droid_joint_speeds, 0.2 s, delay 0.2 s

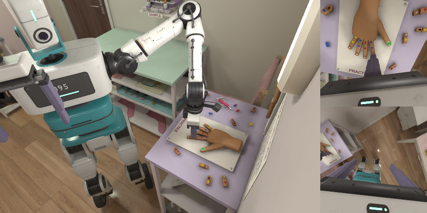R joints 151 9 -114 76 -30 98 -122, 370 -28 423, 0 0 -100, 0 -100 0, 128. L joints 8 115 -38 127 94 -53 84, 275 445 40, 1 1 -100, 86 -52 0, 0. Torso joints 380. Base. Camera 751 183 739, -70 18 -69, 32 94 -9

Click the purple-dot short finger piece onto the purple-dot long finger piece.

[0.02, 0.03, 0.00, 0.03, 0.00, -0.01, 0.01, 0.00, 0.10, 0.13, 0.00, 0.06, 0.14, -0.03, -0.06, 1.00, -0.001, 0.000, 0.000, 0.00]
